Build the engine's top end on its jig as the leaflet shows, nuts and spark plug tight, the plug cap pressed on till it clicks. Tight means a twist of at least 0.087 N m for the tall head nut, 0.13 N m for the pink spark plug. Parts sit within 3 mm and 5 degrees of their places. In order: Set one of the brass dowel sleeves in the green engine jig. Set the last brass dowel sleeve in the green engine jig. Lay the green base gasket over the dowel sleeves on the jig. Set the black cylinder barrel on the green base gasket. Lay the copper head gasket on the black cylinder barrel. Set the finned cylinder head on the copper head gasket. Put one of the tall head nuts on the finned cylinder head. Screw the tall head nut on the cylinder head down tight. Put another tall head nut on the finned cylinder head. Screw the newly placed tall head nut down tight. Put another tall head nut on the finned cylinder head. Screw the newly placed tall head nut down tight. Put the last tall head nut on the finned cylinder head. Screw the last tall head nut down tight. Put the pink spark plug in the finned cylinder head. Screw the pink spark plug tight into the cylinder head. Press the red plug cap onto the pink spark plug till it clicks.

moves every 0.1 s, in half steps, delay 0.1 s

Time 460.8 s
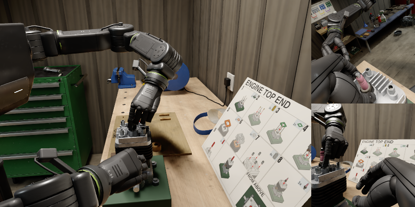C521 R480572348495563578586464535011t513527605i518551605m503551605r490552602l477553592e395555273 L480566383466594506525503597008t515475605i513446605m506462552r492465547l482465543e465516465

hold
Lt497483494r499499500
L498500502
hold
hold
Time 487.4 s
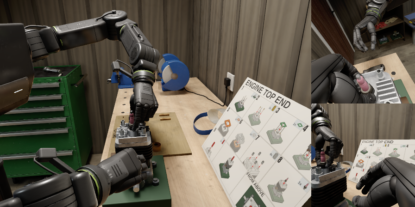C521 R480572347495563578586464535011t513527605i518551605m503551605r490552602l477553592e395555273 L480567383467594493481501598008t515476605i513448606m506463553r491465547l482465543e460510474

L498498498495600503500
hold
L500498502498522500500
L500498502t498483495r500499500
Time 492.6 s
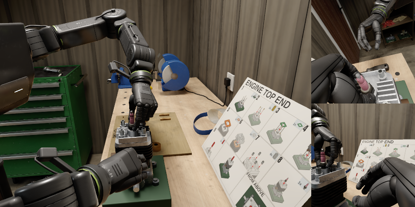C521 R480572348495563578586464535011t513527605i518551605m503551605r490552602l477553592e395555273 L481567383468594490471501596008t515475604i513447605m506463553r492466548l482466544e459509476

L499498496495622503500
L498496498495584503500m500499499r499499499l500499499
hold
hold
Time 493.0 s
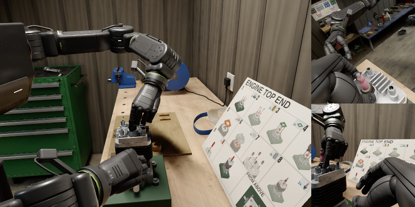C521 R480572347495563578586464535011t513527605i518551605m503551605r490552602l477553592e395555273 L480567383466594506524503597008t515475604i513447605m506462553r491465547l482465543e465518465

hold
hold
L500498502500498500500t498488496i502512496r500499500
Re502502500 L500498502500496500500t499495499i501505499e500492500
L500498502500494500500t500501500i500499500r500501500
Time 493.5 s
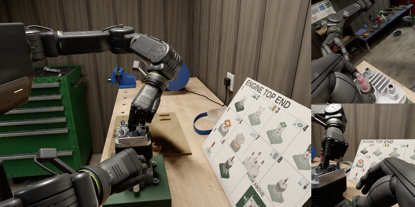C521 R480572347495563578586464535011t513527605i518551605m503551605r490552602l477553592e395555273 L480567383466594506525503597009t514476604i513447605m506462552r491464547l482465543e465518465

L500498502502486500500t500501500i500499500r500501500
L499498504502460500500t500501500i500498500
L498498508502428500500t500502500i500498500
L498498510500400498500t500503500i500497500e464458576
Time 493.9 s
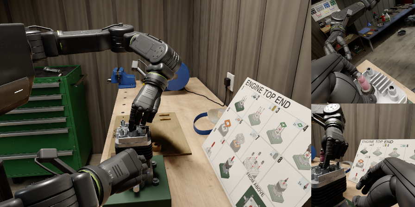C521 R480572347495562578586464535011t513527605i518551605m503551605r490552602l477553592e395555273 L481567383465594502512502599012t515478605i513445605m506462552r491465547l482465543e463516470

L496500509500384498500e460426567
L495498507498386498500t499501500i500498500m500501504r500501503l500501501e463398540
L491496506496400499500m500501505l501502504e469392512
L489496504496416501500m500500505r500501506l500501503e479428504
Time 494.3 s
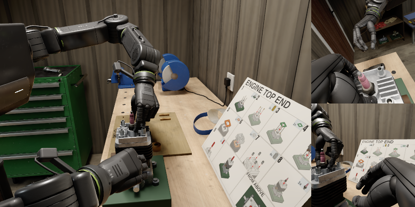C521 R480572348495563578586464535011t513527605i518551605m503551605r490552602l477553592e395555273 L481567384472594483451501587015t514480605i513442605m506463555r491466548l482465543e457501478

L489496502498424502500t499500500m500500505l501502503e491494513
L491500502500410502500m500500505l501501502e505554517
L493500503500384498500m500501503r500500502l501501502
L495500503499360496500t501503500m500500501e540544445
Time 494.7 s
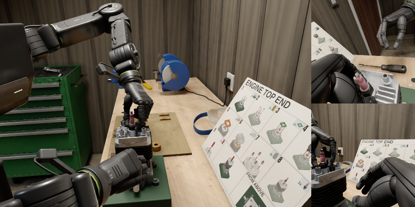C521 R480572347495562578586464535011t513527605i518551605m503551605r490552602l477553592e395555273 L480567384481594472417500555012t512477604i513442605m506463561r492467553l482468547e456503480

L493498496499350496500t501505501i499499500l500500501e551482378
L495496497497376495500t500502500r500499501e541452365
L497498495501422494500l500500501
Lm500500501
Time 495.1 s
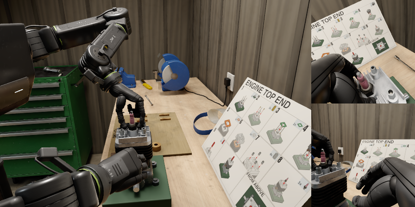C521 R480572348495563578586464535011t513527605i518551605m503551605r490552602l477553592e395555273 L480567384507594466402501482016t512481604i512441605m506463561r492466555l482468549e463500463

hold
Lt500499500l500500501
L499498506500500500500
hold
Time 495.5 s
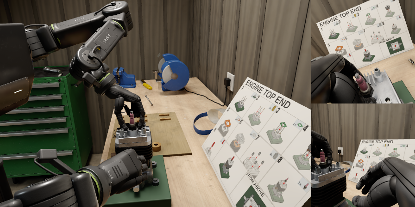C521 R480572348495563578586464535011t513527605i518551605m503551605r490552602l477553592e395555273 L480567384512594468404503473016t512481604i512441605m506463562r492466555l482468550e463499461

hold
L498500502500502500500t500497500i500503500e498492500
L498500502500504500500t500496500i500505500e496486497
L498498502500506500500t500496500i500505500e495480497
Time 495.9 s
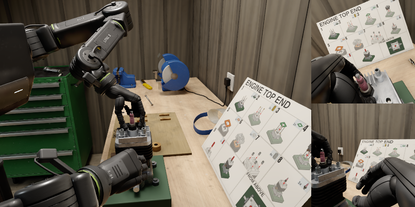C521 R480572347495562578586464535011t513527605i518551605m503551605r490552602l477553592e395555273 L480567384511594468403503474013t513479604i512442605m506463562r492466555l482468550e463498461

L498498502500512500500t500496500i500505500e493480505
L500498502500540500500t500501500
L502500502500572500500t500496499i501507498
L504500503500608502500t501489497i502513496m500500497r500500498l501499498
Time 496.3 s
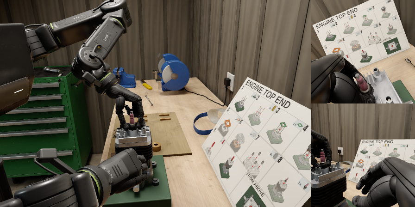C521 R480572347495562578586464535011t513527605i518551605m503551605r490552602l477553592e395555273 L480567384507594467401503486011t513477604i512445606m506463562r492466555l482468550e461496466

L504500503500626502500t501484495i503517494e460492586
L504498503498608500500r500500497l501500498
L502496502496574499500t500485495i503517494m500500497l500500498
L502496500496546499500t500486496r500500498l500500498e489468496
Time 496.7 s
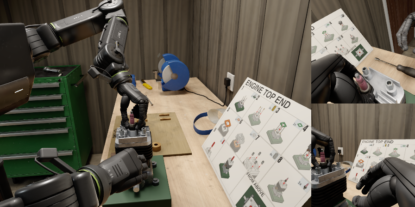C521 R480572348495563578586464535011t513527605i518551605m503551605r490552602l477553592e395555273 L480567384485594470412501548008t514475604i513446605m506463559r492466553l483467548e455494476

L500498500498534500500m500500497r500500498l500500498
L498498502498530500500e495450466
L498498502500530500500t500485495m500500497r500500498l500500498e493440454
L498498502500530500500
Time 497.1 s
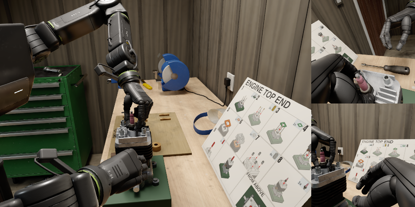C521 R480572347495563578586464535011t513527605i518551605m503551605r490552602l477553592e395555273 L480567384479594473424502565008t513475604i513446605m506463556r492466551l482467545e454487472

L498498498500528500500m500500498r500500498l500499498e502486478
L500498498498526498500e513554529
L502498500498528498500t502485495m500499499r500499498
L504500503500548500500e523646568
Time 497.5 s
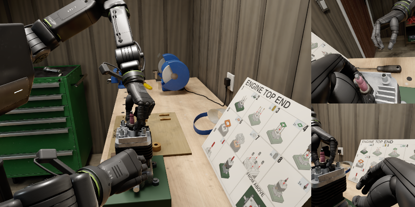C521 R480572347495562578586463535011t513527605i518551605m503551605r490552602l477553592e395555273 L480567383475594476436502576008t511476604i513448605m506463553r492466548l482466543e455489473

L504500501500576500500
L502498498500604502500i502514495r500499499l500499500
L501498496498626502500
L499496496495630503500
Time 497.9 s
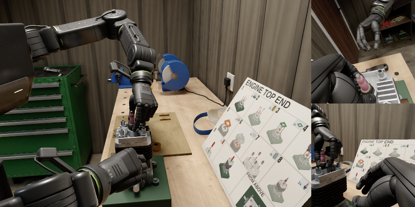C521 R480572348495563578586464535011t513527605i518551605m503551605r490552602l477553592e395555273 L481567383468594491474501596009t515476604i513447605m506462553r492465547l482465543e461512474

L498496498495598503500
hold
Lt498484495r499499500
hold
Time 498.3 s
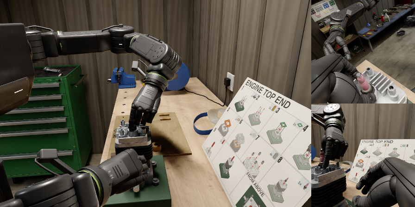C521 R480572347495563578586464535011t513527605i518551605m503551605r490552602l477553592e395555273 L480567383465594506524503597009t515476604i513447605m506462553r492464547l482465543e465518465

hold
Lt499485496
L500498502500498498500t500493498i501507498
L500498502500496498500t501500500i500499500
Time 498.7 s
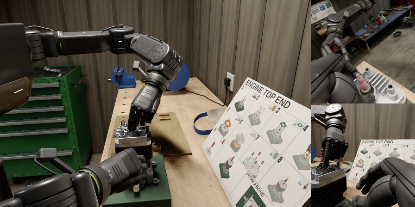C521 R480572347495563578586464535011t513527605i518551605m503551605r490552602l477553592e395555273 L480567383465594506525503597009t514476604i513447605m506462553r491464547l482465543e465518465

L500498502500494498500t500501500
L500498502502488500500t500501500i500499500
L499498504502460500500t500502500i500498500e487484534
L499500506500428500500t500503500i500497500
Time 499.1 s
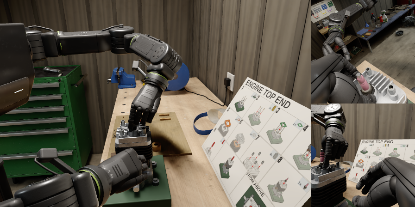C521 R480572347495563578586464535011t513527605i518551605m503551605r490552602l477553592e395555273 L481567383465594505521503598012t514478604i513445605m506462553r491464547l482465543e464517467

L496500509500400498500e464452576
L496498509500384498500t499501500i500498500m500501502r500500501l500500501e460424567
L494496509498386498500m500500505r500502505l500501503e464398538
L493496507496400499500i500499500m500500505r500501503e469392512
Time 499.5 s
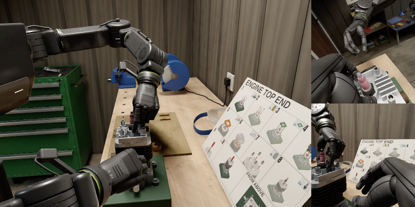C521 R480572348495563578586464535011t513527605i518551605m503551605r490552602l477553592e395555273 L481567384469594488466501594015t514480604i513442605m506463554r491464548l481465544e458506478

L489496504496416499500m499500505r501502503l501502504e479428504
L489498502498424502500m499501504r501502503l501501503e491482506
L491500502500412502500l501501503
L493500503500388500500t500501500m500500502r500500502
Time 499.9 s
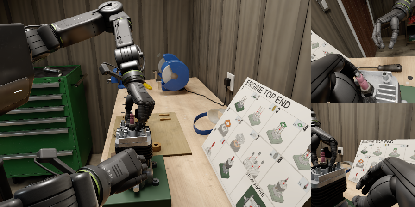C521 R480572347495562578586464535011t513527605i518551605m503551605r490552602l477553592e395555273 L480567384479594474425501566014t512479604i513441605m505464560r492467553l482467548e455499479

L494500501498366498500l500500501e539542449
L492498498499352496500t501505501e549494385
L494498501499372496500t501502501r500499501e542460370
L496498501499418494500m500500501
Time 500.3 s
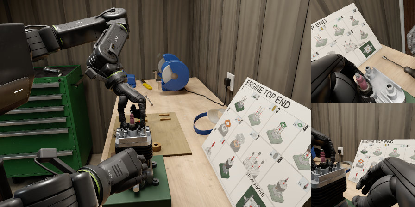C521 R480572348495563578586464535011t513527605i518551605m503551605r490552602l477553592e395555273 L479567384501594466400500499016t512481604i513440606m505463562r492467554l482467550e461500467

Lt501500500
hold
L499500504502496500500
hold
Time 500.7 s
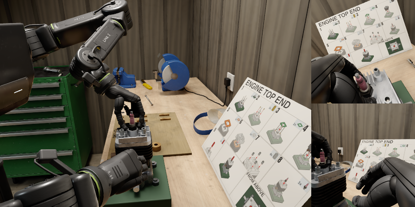C521 R480572347495562578586464535011t513527605i518551605m503551605r490552602l477553592e395555273 L480567384512594467403503474016t513481604i513441605m505464562r492466555l482467550e463498461

hold
hold
hold
hold
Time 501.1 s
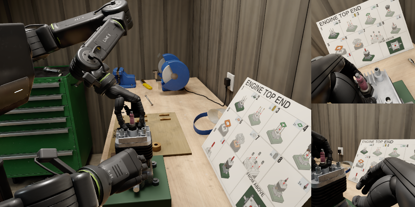C521 R480572347495563578586464535011t513527605i518551605m503551605r490552602l477553592e395555273 L480567384511594468404502474016t513481604i513441605m505464562r492466555l482467550e463498460

L499498504
L499498506
hold
hold
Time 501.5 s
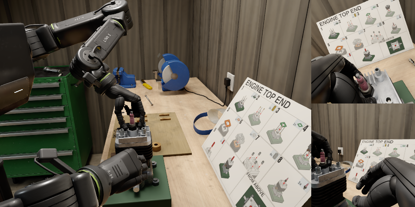C521 R480572347495563578586464535011t513527605i518551605m503551605r490552602l477553592e395555273 L480567384511594468404502474016t513481604i513441605m505464562r492466555l482467550e463498461

hold
L498498502500498500500e498488489
L498498502500494500500e497480483
L496498501500482500500e499472465
L496498499500468500500e500468447
